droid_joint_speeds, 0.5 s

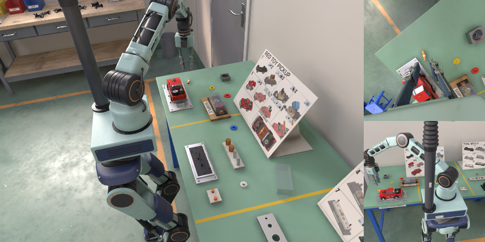R joints -49 56 19 66 -19 62 -1, 349 540 110, 0 -2 -100, 95 -32 1, 31. Torso joints 384. Base. Camera 107 -812 835, 10 77 -63, 98 -20 -9

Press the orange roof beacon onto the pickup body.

[-0.01, 0.16, -0.03, -0.09, -0.01, -0.08, 0.02, 0.78, 0.000, 0.000, 0.000, 0.000]
